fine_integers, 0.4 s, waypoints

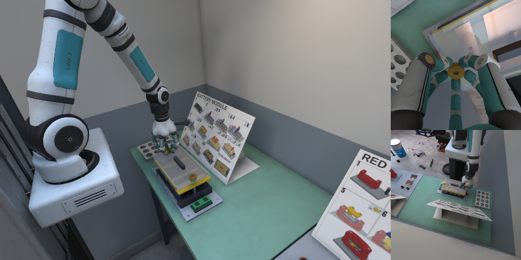R 393 176 124, 0 0 -100, -97 -23 0, 28, tips 0 -22 146, 21 -7 147, 13 18 147, -13 18 147, -21 -7 146. Base. Camera 161 -600 656, 38 78 -49, 87 -48 -10
39301,17578,12425,24576,-19533,-22,2815,0,-2205,14650,2064,-688,14738,1327,1822,14686,-1264,1756,14706,-2133,-728,14628,0,0,0

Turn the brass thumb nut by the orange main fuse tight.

39301,17578,12425,17761,-25928,-33,1072,0,-1597,14409,1008,-274,14306,748,1040,14330,-689,882,14354,-1396,-443,14377,-4,-21,0
